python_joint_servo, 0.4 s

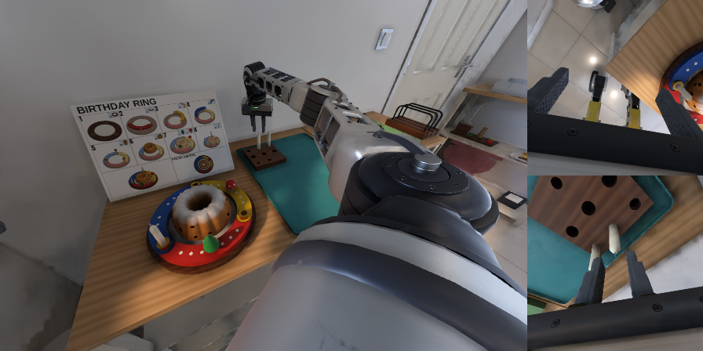R joints 85 60 -76 44 -108 88 46, 501 -610 119, 8 -18 -98, 90 44 -1, 28. L joints 105 25 -86 86 -77 101 -118, 465 91 235, 0 0 -100, 0 -100 0, 110. Torso joints 354. Base. Head -54 40. Camera 90 -69 437, 45 -62 -64, -81 -58 0
right.servo_j([1.490, 1.049, -1.318, 0.765, -1.877, 1.536, 0.809])
right.gripper.move(0.028)
left.servo_j([1.841, 0.443, -1.506, 1.500, -1.336, 1.765, -2.053])
left.gripper.move(0.110)
torso.move(0.354)
base.move(0.000, 0.000, 0.000)
head.move(-0.949, 0.699)

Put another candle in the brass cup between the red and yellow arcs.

right.servo_j([1.467, 1.047, -1.319, 0.768, -1.874, 1.513, 0.817])
left.servo_j([1.841, 0.442, -1.506, 1.499, -1.336, 1.765, -2.053])
